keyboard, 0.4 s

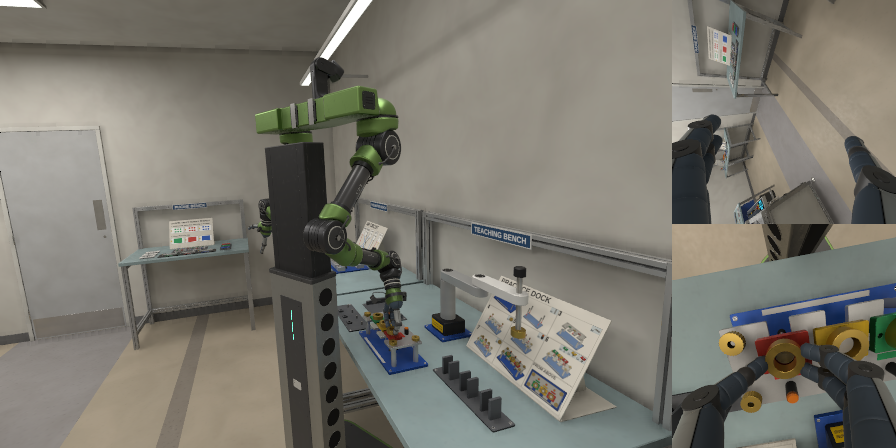R 175 579 1177, -4 100 4, -17 -5 98, 32, tips 0 -25 145, 12 25 146, -12 24 146. L -446 350 1823, -56 58 59, 39 82 -42, 126, tips 0 75 145, 12 -74 147, -12 -74 147. Base. Camera 1522, -1 16 99, 100 6 0

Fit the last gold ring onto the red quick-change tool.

R> f5 x15
